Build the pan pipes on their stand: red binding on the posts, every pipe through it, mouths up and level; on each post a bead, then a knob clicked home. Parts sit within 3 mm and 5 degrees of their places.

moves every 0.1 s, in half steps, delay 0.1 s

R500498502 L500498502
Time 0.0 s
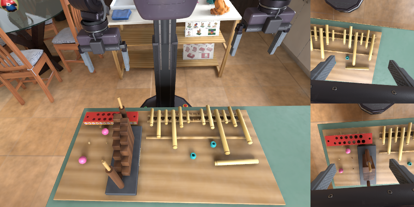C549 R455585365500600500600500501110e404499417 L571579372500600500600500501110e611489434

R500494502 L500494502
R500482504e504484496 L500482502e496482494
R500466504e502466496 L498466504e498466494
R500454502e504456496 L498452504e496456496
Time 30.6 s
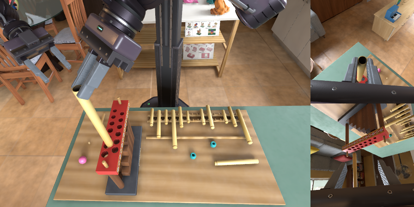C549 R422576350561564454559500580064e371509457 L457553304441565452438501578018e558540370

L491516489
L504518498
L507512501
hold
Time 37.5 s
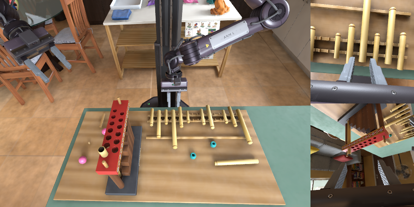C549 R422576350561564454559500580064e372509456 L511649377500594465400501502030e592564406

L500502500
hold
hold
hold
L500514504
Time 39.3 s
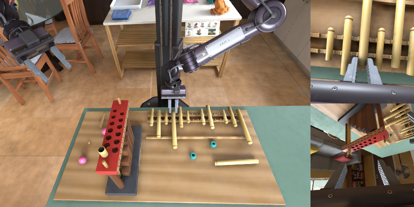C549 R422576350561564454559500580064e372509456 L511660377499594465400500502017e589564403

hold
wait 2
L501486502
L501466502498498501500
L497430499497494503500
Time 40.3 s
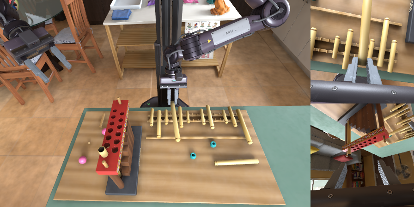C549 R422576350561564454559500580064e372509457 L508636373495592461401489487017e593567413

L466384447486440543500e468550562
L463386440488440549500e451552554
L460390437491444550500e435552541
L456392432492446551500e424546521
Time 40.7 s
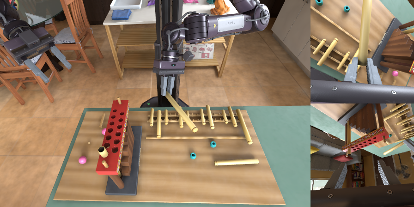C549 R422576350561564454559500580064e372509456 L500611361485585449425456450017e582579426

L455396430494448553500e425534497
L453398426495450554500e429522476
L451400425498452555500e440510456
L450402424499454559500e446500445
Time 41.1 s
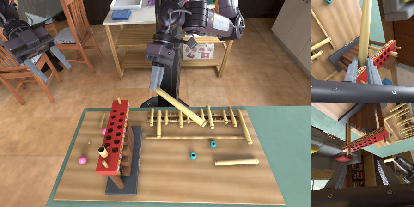C549 R422576350561564454559500580064e372509456 L489588345475574438472433431017e566585423

L449404422501454563500e457490436
L449410422502456566500e465486434
L450414424504458570500
L453424426507460573500
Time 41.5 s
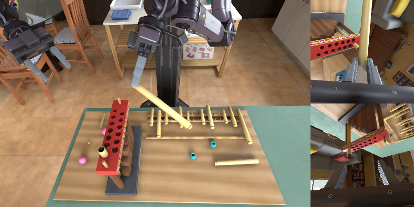C549 R422576350561564454559500580064e372509457 L478568327465561429531436430017e556582410

L455434430509462577500
L459444435510466579500
L465456443510470574500
L472476455511476561500
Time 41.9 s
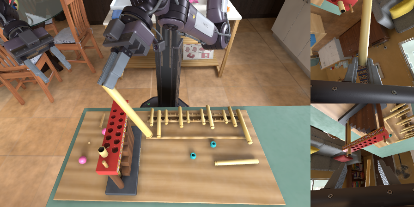C549 R422576350561564454559500580064e372509457 L467554312455544422576474441017e547581406

L480494467508484544500
L488508483504492524500
L498512496502498510500
L503508503
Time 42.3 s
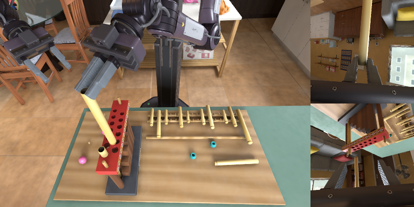C549 R422576350561564454559500580064e372509457 L463553305452535419586500449017e542581408

L505502502
hold
hold
L500514500497500499500
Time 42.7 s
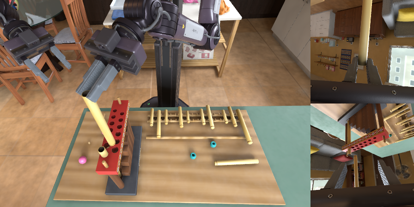C549 R422576350561564454559500580064e372509457 L463554305452535419586500449017e542581408

L500528500
L503534501
L503530501
L503526501
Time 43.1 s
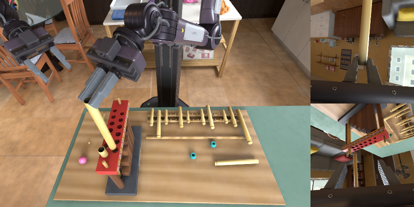C549 R422576350561564454559500580064e372509457 L463560305452534419586499449017e544582410

L503526503
L503538503
L503554501
L503570501
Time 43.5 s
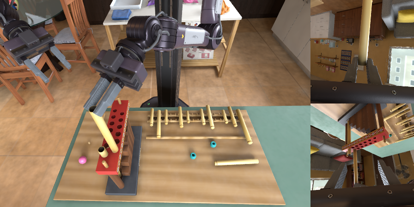C549 R422576350561564454559500580064e372509457 L463568305452534419586499449017e546584412

L503584503
L503588503
L504588500
L504586500
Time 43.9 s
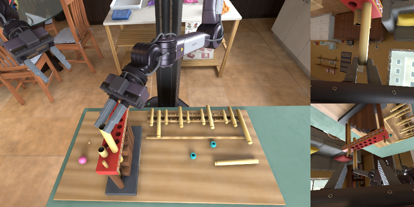C549 R422576350561564454559500580064e372509457 L463587305452534419586499449017e549585417

L503582503
L502562504
L503540501
L503520501
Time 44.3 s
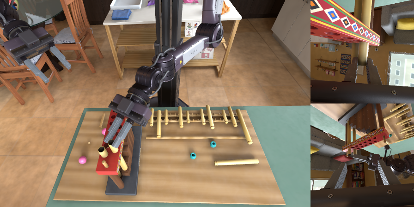C549 R422576350561564454559500580064e372509457 L463602305452534419586499449017e549586419

hold
hold
hold
L503502501500500500510
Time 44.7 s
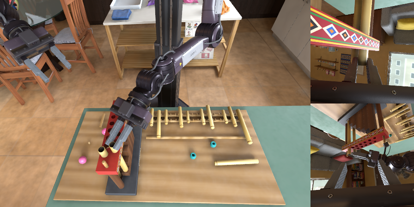C549 R422576350561564454559500580064e372509457 L463604305452534419586499449017e548586419

L503502501500500500507
hold
hold
hold
hold
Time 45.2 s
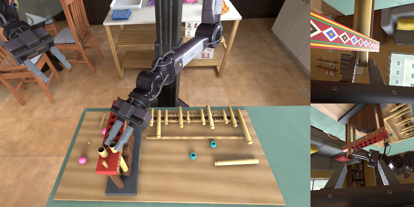C549 R422576350562564454559500580064e372509457 L463605305452534419586499449024e548586419

L503494503
L506486508
L509476511
L513458516
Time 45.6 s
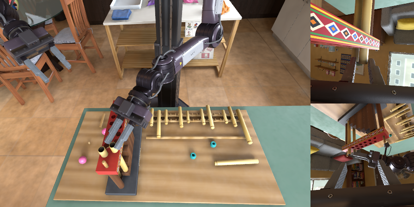C549 R422576350561564454559500580064e372509457 L463602306452534419586499449024e549586420

L520446522503500501505
L546454526506496499500
L576474524510492498500
L604498525515488496500
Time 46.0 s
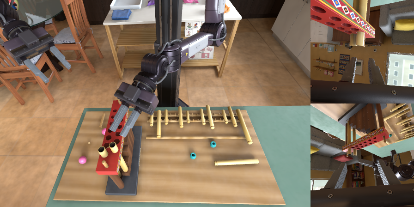C549 R422576350562564454559500580064e372509457 L473593311455538419587501451029e556587424

L624518530518484497500
L628532535518484497500
L626540540515486496500
L624542545516486496500
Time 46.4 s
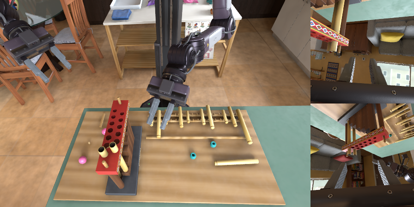C549 R422576350561564454559500580064e372509457 L500599318465550420592503462029e569586437

L619544549514486496500
L616546553512488497500
L615546555512488497500
L614546558512488497500e544464566
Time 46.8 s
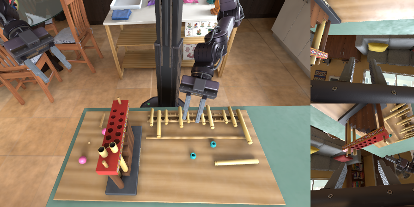C549 R422576350561564454559500580064e372509456 L523608328473557423595504470029e577582450

L611548561511488495500
L608548565511488495500
L605548568510488498500
L603550569510488498500
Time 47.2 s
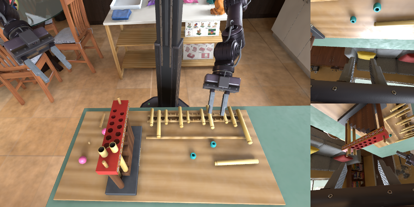C549 R422576350561564454559500580064e372509456 L550620344482565426598504480029e586570470

L602554572511488495500
L599554575511488495500
L598556576511486495500
L593560575511486495500
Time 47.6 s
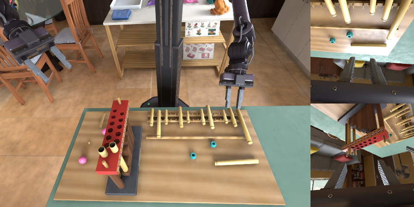C549 R422576350561564454559500580064e372509456 L572632360491572431599502490029e588561482

L588562573511488495500
L567560560507490497500
L544556542506492498500
L523542523
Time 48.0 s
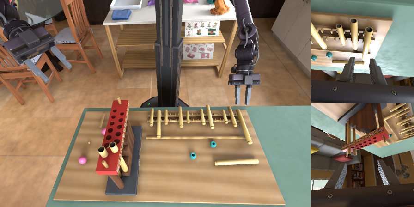C549 R422576350561564454559500580064e372509456 L587645373498576435600500498029e586558486

L508524508
L501510502
hold
hold
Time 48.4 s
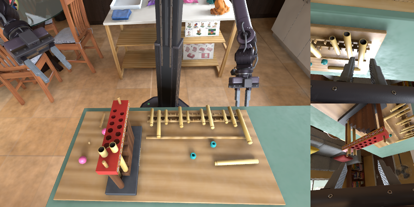C549 R422576350561564454559500580064e372509456 L588649373499576435600500498029e586559485

L499514503
L497530503
L498540501
L501542502
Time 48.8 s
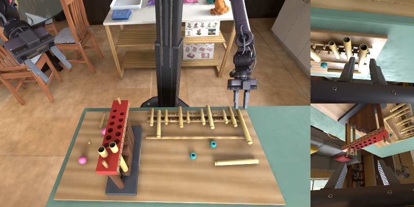C549 R422576350561564454559500580064e372509456 L588654374499576435600500498029e585561484

L500532500
L501520502
L501508502
hold
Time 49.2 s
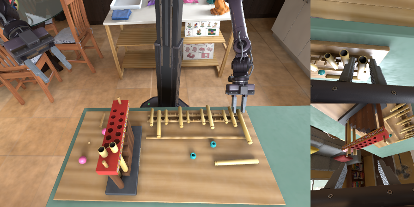C549 R422576350561564454559500580064e372509456 L588660373499576435600500498029e584564482

hold
L501500502500500500471
hold
hold
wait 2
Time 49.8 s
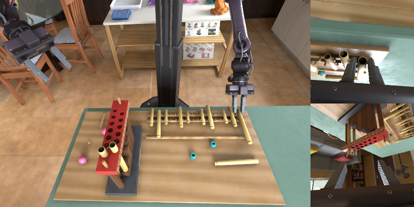C549 R422576350561564454559500580064e372509456 L588660374499576435600500498017e584564482

hold
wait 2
L501486502
L498466501499500498500
L490430496499506494500
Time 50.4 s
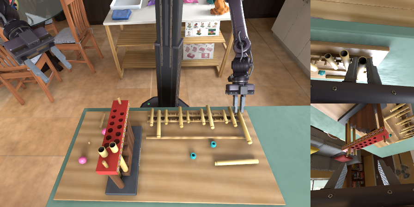C549 R422576350561564454559500580064e372509456 L587658374499576435600500498017e584562483

L476400491499514487500e525458522
L455388480497526477500e530458515
L436390468496536465500e514480507
L423398461496544456500e503502497
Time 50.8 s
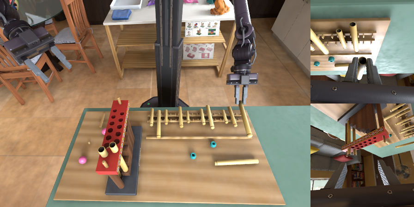C549 R422576350561564454559500580064e372509456 L582639371500576435599489487017e589555487

L415406458497548453500e515512478
L409410456497548453500e534516453
L407414455496548454500e556514422
L404420454496546456500e561522389
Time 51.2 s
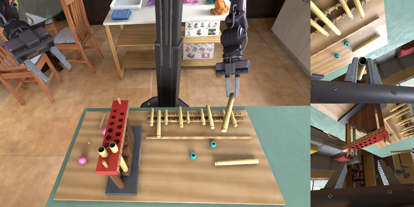C549 R422576350561564454559500580064e372509456 L560615360503574432575454453017e596557477

L403424452499542457500e560524350
L405430456500540459500
L408436459500538463500
L415442460500534463500
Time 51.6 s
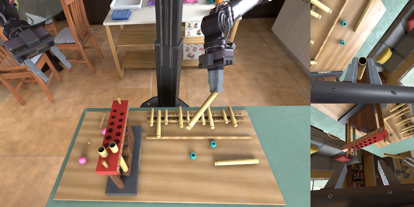C549 R422576350561564454560500580064e372509456 L539599350504572431538435434017e607559440

L418444461500532463500e464524374
L415442460500534465500e429554411
L405440460500536465500e402568418
L396438455499538461500e385556410
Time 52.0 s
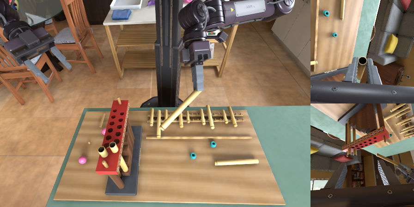C549 R422576350561564454559500580064e372509456 L521587341506571430501430429017e595566415

L394436450499540457500e374540408
L388438448501542456500e366520411
L388440448502544454500
L391440449500546450500
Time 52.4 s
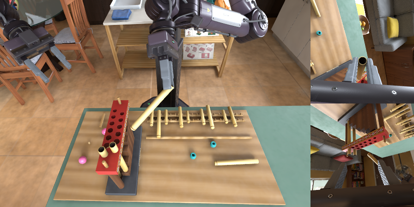C549 R422576350561564454560500580064e372509456 L500576331508569428462435434017e574572400

L391444449501548445500
L393448448503550442500
L396456449505552439500
L403466452503552440500
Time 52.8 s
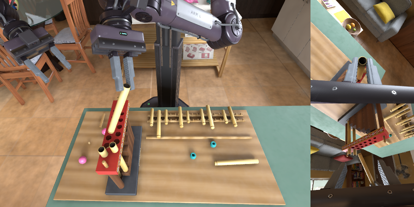C549 R422576350561564454559500580064e372509457 L472562317511567426415468458017e540562382

L425484462503540451500
L450500476502528469500
L479510487501514487500
L498512496501504497500
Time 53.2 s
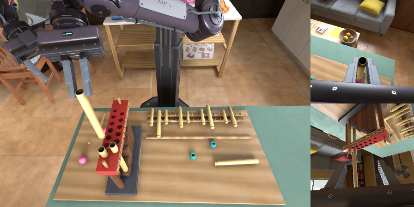C549 R421576350562564454559500580064e372509457 L456560310512564424401499483017e530553378

hold
L505502502500500500500
hold
L503500501
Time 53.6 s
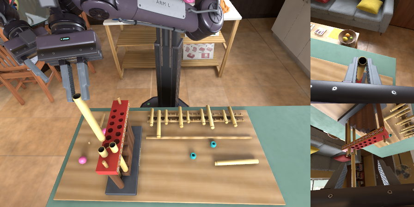C549 R422576350561564454559500580064e372509457 L456561310512564424401500484017e530553378

hold
hold
L507498501
L507498501
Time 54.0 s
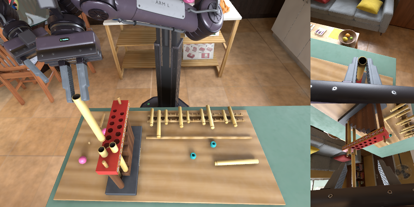C549 R422576350561564454559500580064e372509457 L456561309512564424401500484017e530553378

hold
hold
L504512500501500502500
L506526498503500501500
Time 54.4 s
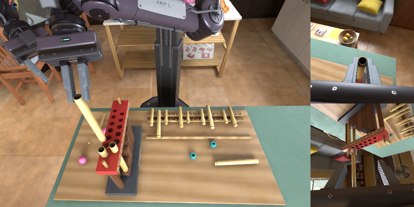C549 R422576350561564454559500580064e372509457 L457562309512564424401500484017e530553378

L506532499503500501500
L505530502
L503528503
L505528502
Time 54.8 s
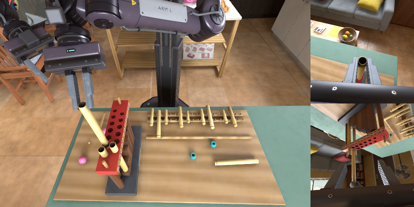C549 R422576350561564454559500580064e372509457 L457568309512565425401499484017e532554378

L504540500
L503560501
L503580503
L503594503
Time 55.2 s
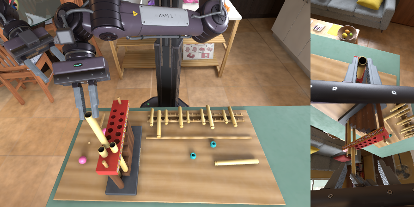C549 R422576350561564454559500580064e372509457 L457580309512565425401500484017e535555378

L503600501
L503594501
L503572503
L503546503
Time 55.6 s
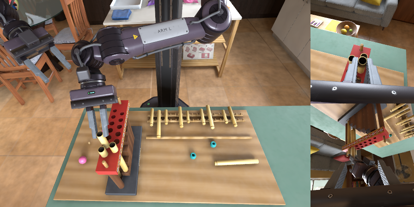C549 R422576350561564454559500580064e372509457 L457601309512565425401500484017e535555378

L503520503
hold
hold
hold
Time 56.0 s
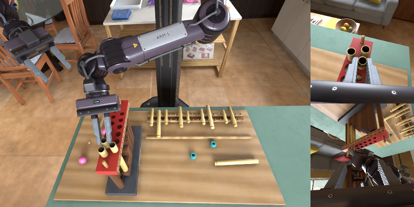C549 R422576350561564454559500580064e372509457 L457606309512565425401499484017e535555378

L503494501
L502492504
L502492504497500503500
L503494503495500504500
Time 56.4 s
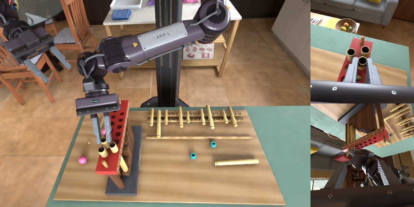C549 R422576350561564454559500580064e372509457 L457605309511565425401499484017e535555378

L504496500497500503500
L504500500
L503504501
L503506501
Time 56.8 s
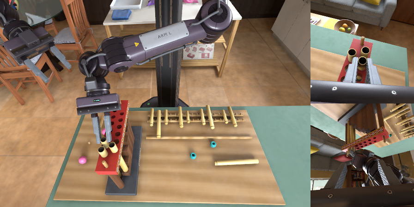C549 R422576350561564454559500580064e372509457 L457605309510564424401497484017e536555378

hold
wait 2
L503498503500500500510
L503498501500500500505
L503498501
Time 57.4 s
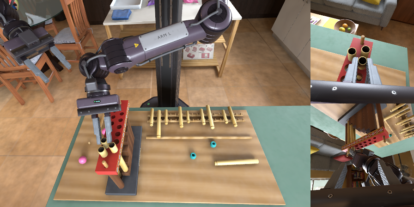C549 R422576350561564454559500580064e372509457 L457606309510564424401497484017e536555378

hold
hold
hold
L504492505
